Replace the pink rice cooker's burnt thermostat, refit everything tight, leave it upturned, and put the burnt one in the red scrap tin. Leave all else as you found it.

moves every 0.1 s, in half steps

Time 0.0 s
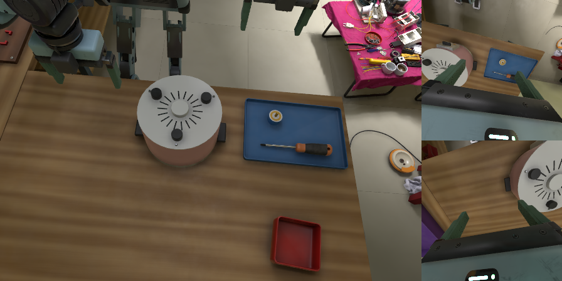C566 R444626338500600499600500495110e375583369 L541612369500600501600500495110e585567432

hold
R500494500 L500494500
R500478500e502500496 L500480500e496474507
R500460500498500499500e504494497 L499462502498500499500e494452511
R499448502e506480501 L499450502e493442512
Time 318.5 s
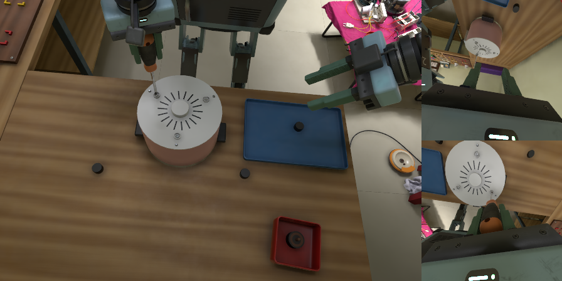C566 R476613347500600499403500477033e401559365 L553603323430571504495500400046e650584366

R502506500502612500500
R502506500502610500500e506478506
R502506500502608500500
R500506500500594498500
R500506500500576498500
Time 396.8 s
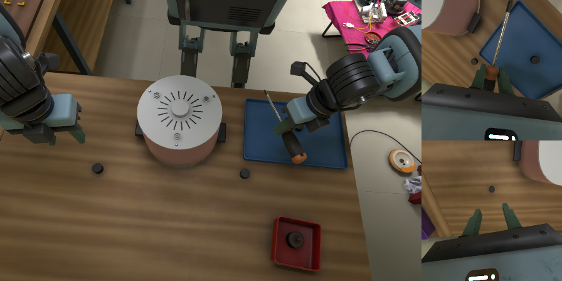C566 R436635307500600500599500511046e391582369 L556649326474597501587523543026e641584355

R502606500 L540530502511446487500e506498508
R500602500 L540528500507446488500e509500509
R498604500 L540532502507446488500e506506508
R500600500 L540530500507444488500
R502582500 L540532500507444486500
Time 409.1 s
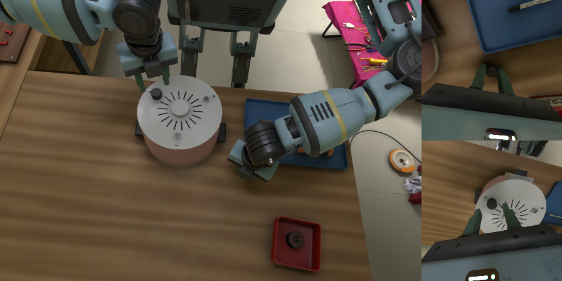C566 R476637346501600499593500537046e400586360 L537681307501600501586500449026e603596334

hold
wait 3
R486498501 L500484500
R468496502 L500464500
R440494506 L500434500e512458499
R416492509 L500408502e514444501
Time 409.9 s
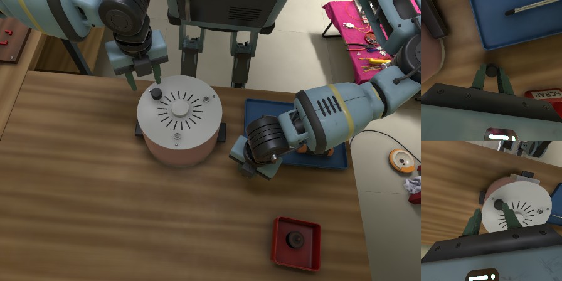C566 R469637347501600499593500537046e394586366 L537673307501600500586500449025e604591334

R402488510 L496396502500500500500e512442503
R398488510 L490398503e506446504
R398490510 L478414507e494456500
R398488510 L465428510e476464495
R400488510 L445448515e459472492
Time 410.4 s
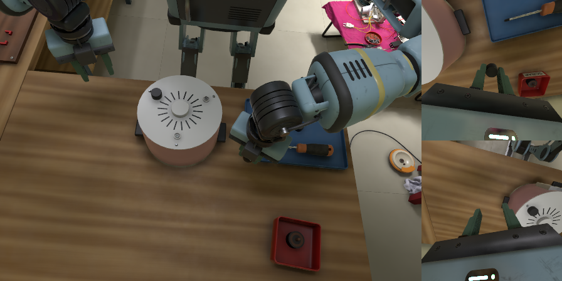C566 R441634350501600499593499537046e378585393 L532647308500600500586500449025e604577334

R408490508 L427462518
R432494506 L411480521
R458496505 L401494526
R480496501 L396500528e408498496
L397500526
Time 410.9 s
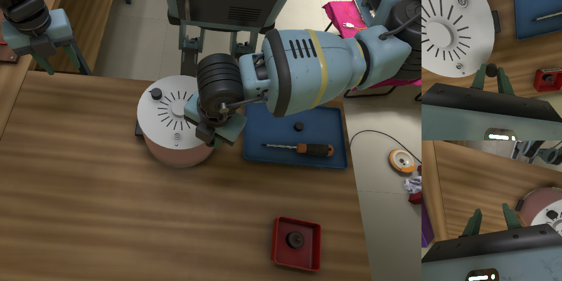C566 R425632352501600499593500537046e374585409 L508642315501600501586499449025e582575331

L409500524
R502502500 L427504520
L457510511
L482518505
L494514502
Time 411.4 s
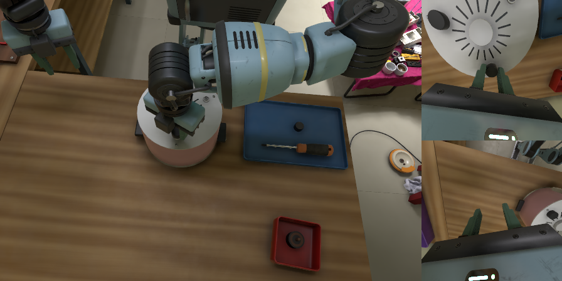C566 R425632352500600499593500537046e374585408 L491644319501600500586499449025e566578333

hold
hold
hold
L502504498
L502510498
L502512498
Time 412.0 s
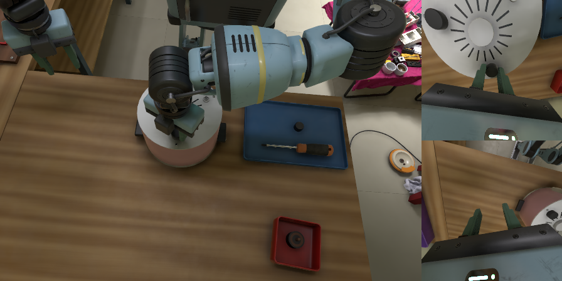C566 R426632352500600499593500537046e374585408 L491646319501600500586500449025e566579332

L500510500
L500506500
hold
hold
L500506500
L500510500
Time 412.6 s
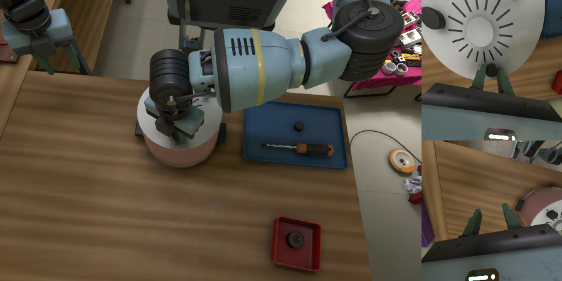C566 R426632352500600499593500537046e374585408 L491647319501600500586500449025e566580332

L500516500
L500520500
L500526500e498506500
L500528500
hold
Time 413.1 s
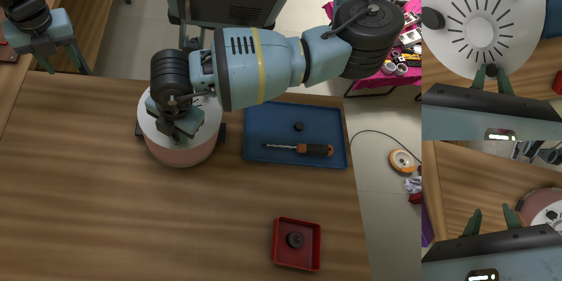C566 R426632352500600499593500537046e374585408 L491647319500600500586500449025e566579332

hold
hold
L500520500
L500512500
L500504500
L500498500
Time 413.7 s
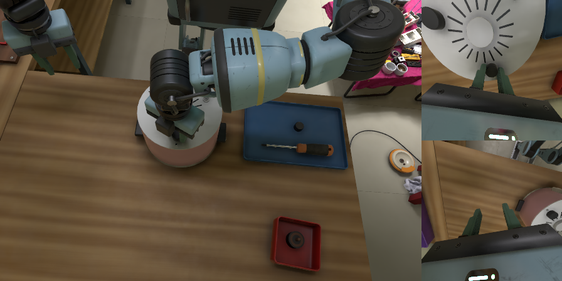C566 R426632352500600499593500537046e374585408 L491647319500600500586500449025e566579332

L500496500
hold
hold
L500500500
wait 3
L500500500500500500521
hold
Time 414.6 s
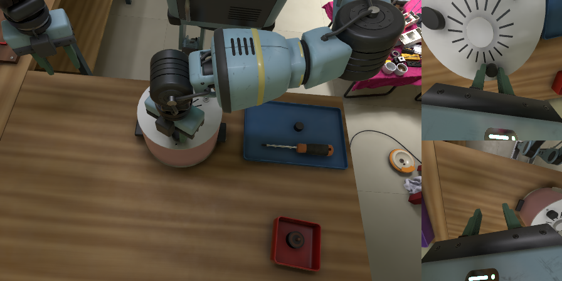C566 R426632352500600499593500537046e374585408 L491647319500600500586500449031e566579332

hold
hold
L500494500
L500478500
L504464502
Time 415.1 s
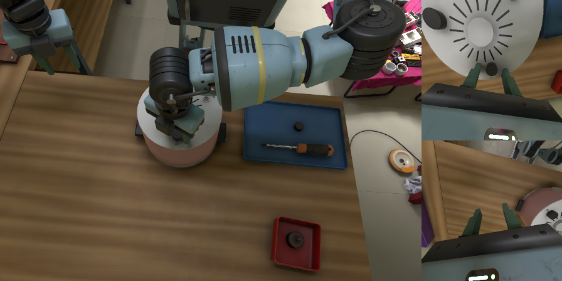C566 R426632352500600499593500537046e374585408 L491645319500600500586500449046e566578332

L512458503
L529466508
L553482515
L573494522e578486495
L592498526e594482500
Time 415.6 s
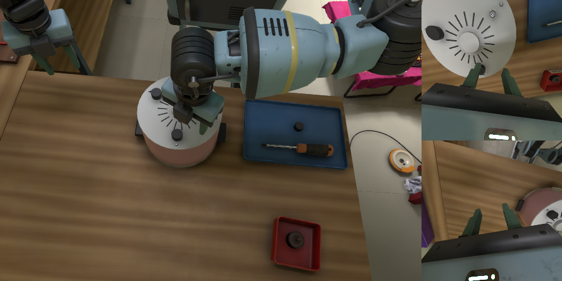C566 R425632352501600499593500537046e374585408 L502638322500600500586500449046e578573332

L602500530
L604500530
L602502530
L604502530e602496526
L604502530e602496534
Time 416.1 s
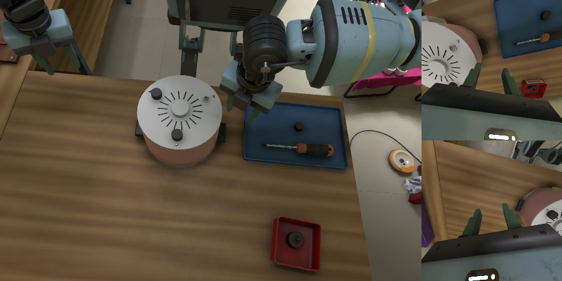C566 R425632352501600499593500537046e374585408 L531638331500600500586500449046e607571336

L604500530e603500542
L604502530e601504550
L604502530e598508558
L600504528e592510565
L592512526e584516567
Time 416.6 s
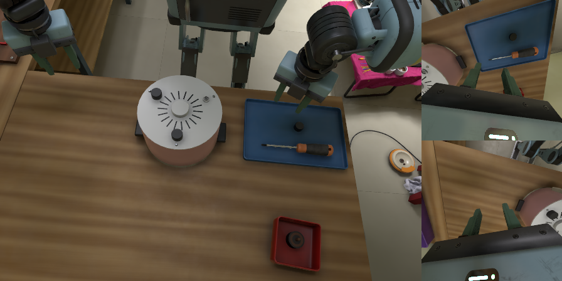C566 R426632352501600499593500537046e374585408 L559638339500600500586500449046e635573351

L584522523e572522566
L571536520e558524559
L557550517
L541562512
L529576508
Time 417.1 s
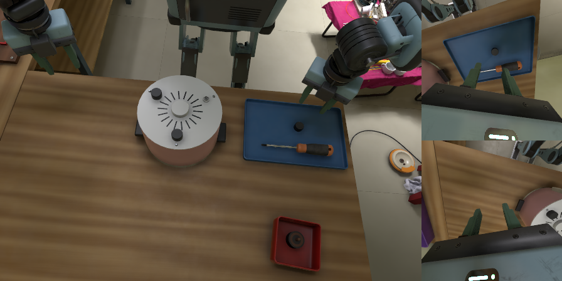C566 R426632352501600499593500537046e374585408 L577650344500600500586500449046e650580366

L516586503
L506582500
L502560500
L500536500
L500514500
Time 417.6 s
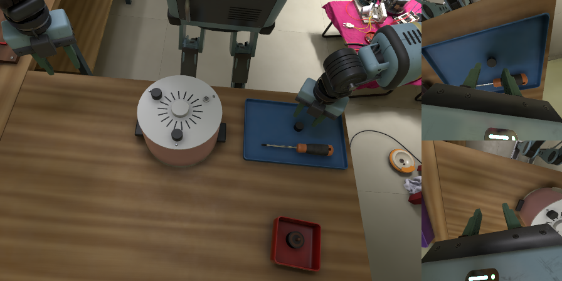C566 R426632352500600499593500537046e374585408 L579668345500600501586500449046e650589365

hold
hold
L500510500
L500524500e494504492
L500538500
